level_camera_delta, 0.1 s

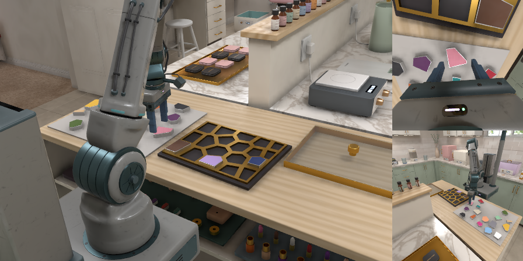R -145 562 1107, 0 100 0, -37 0 -93, 66. Camera 609, -3 47 88, 100 5 0

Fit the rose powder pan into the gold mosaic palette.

R501508499
